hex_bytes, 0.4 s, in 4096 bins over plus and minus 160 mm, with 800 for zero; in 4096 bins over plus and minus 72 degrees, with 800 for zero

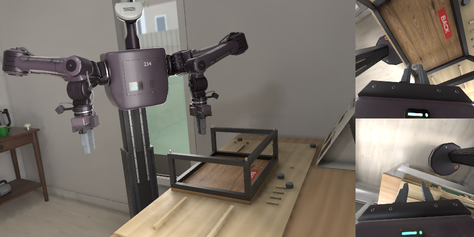R -341 291 1012, 0 100 0, 11 0 99, 34. L 75 337 1273, 0 100 0, 45 0 -89, 17. Base. Camera 564, -2 21 98, 100 9 0

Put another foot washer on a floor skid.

809800800800800800B187F97FB7FD800800800DB89F1487767
